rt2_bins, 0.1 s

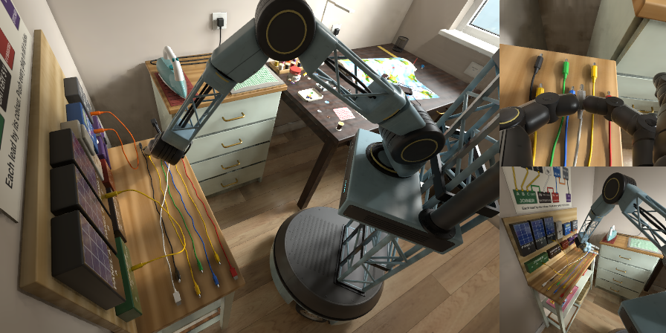R 869 137 796, 56 -53 -64, -62 -78 10, 4, tips 0 -17 159, 30 98 175, 0 11 161, -30 103 173. Base. Camera 335 702 1519, 18 -64 -75, -92 -37 10

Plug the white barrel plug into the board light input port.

0 119 122 128 128 128 128 255 128 129 127 128 128 128 128 126 127 128 128 128 128 128 128
